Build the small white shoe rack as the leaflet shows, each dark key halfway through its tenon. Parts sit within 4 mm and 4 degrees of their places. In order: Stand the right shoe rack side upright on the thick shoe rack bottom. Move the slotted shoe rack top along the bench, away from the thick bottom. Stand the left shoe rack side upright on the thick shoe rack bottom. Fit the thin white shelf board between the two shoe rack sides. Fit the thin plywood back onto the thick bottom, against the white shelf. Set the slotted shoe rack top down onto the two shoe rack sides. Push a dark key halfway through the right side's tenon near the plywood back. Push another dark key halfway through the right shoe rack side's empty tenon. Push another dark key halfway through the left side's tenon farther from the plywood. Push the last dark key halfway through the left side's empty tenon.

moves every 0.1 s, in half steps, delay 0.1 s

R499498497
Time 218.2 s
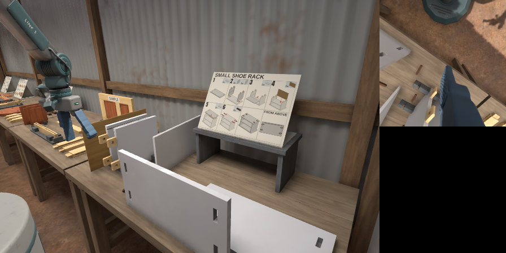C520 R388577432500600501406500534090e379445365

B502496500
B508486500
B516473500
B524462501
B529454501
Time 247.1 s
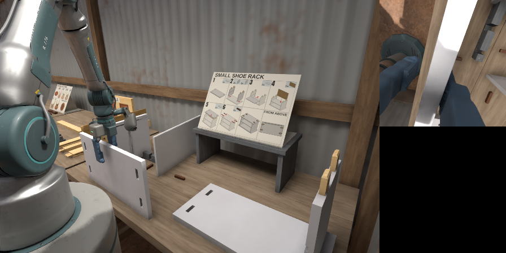C520 R413606452500600501565499576040e414461401

R499422497
R499412497
R499412497
R501422498500496500500
R501438506500484500500
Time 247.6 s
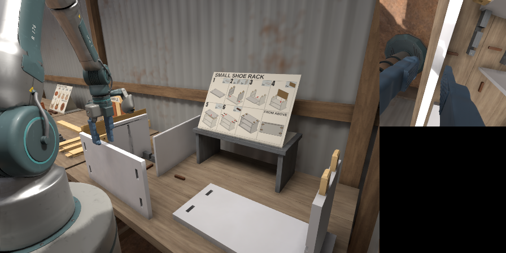C520 R413586452500600501565499576040e414452388

R501450513498472499500
R501460517499466497500
R499464516501466498500
R501472510501472498500
R501480506500482500500
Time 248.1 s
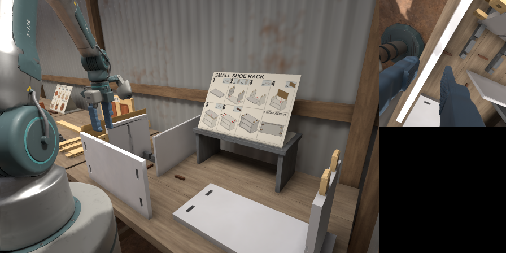C520 R413574456501600502544498590040e414448382

R502490501500492500500
hold
R501498498
hold
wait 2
B502503500
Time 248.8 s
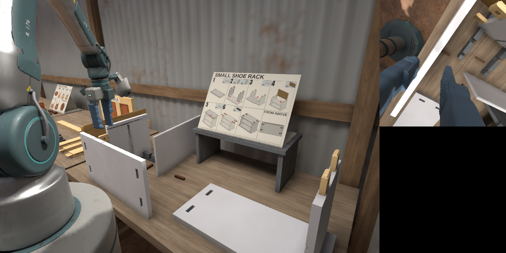C520 R413573457502600501539498592040e414448381

B509512500
B519524500
B528535500
B533543500
B535546500
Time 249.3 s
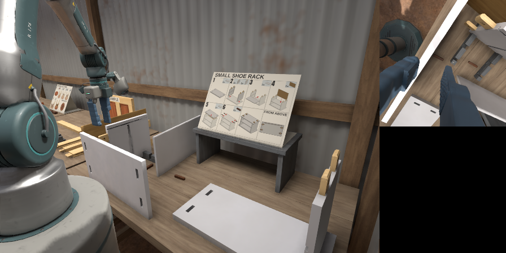C520 R406573469501600502539498592040e408448391

B534545501
R500496493 B530539501
B523530500
B513517500
hold
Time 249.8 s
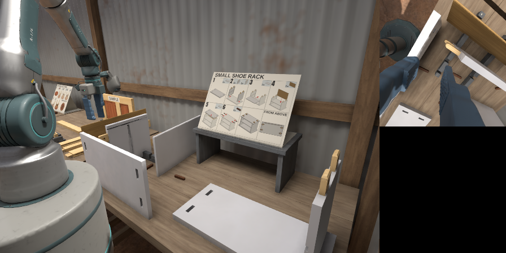C520 R392573490502600501539498592040e394448413

hold
hold
hold
hold
hold
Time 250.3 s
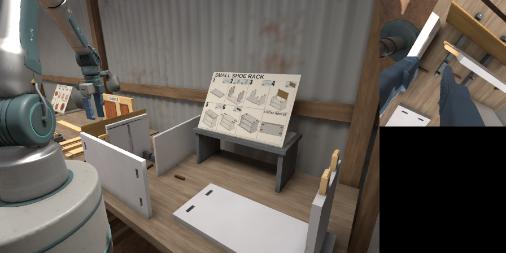C520 R392573490502600501539498592040e393448414

hold
R502496504500486500500
R501496513501468498500
R500496522499450497500
R498496528501436496500
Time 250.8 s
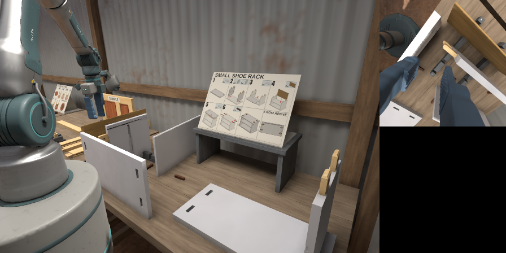C520 R392573492502600502524498597040e393449415

R500496533502426497500
R501496534502422497500
R501496534501422496500
R501496534501424496500
R501500532499430497500
